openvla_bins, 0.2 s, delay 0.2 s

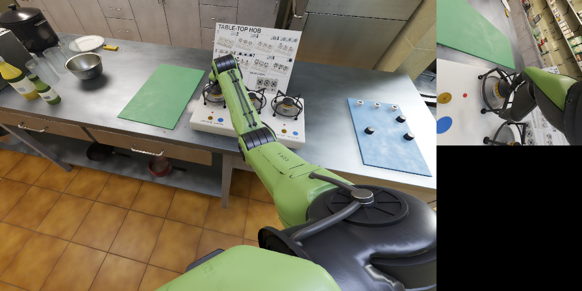R 18 -241 818, 32 37 87, -52 -70 49, 28, tips 18 17 124, 18 74 126, 6 45 62, -10 43 56. Base. Head -26 54. Camera 672, 0 -58 -81

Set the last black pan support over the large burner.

127 130 131 128 128 128 33 128 128 128 128 128 128 128 128 128 128 128 128 128 128 128 128 128
